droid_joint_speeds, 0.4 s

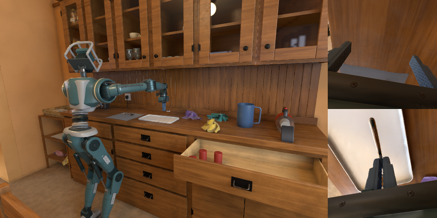R joints 98 54 -104 76 -83 84 -70, 532 -384 275, 0 0 -100, 100 1 0, 5. L joints 92 65 -88 110 92 -93 -42, 426 300 304, 1 -1 -100, 100 4 1, 110. Torso joints 437. Base. Camera -770 -1289 599, 80 56 -20, 57 -82 -3

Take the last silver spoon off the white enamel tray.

[0.01, 0.06, 0.00, 0.13, -0.02, 0.00, 0.08, 0.96, 0.00, 0.00, 0.00, 0.00, 0.00, 0.00, 0.00, 0.00, 0.000, 0.000, 0.000, 0.000]
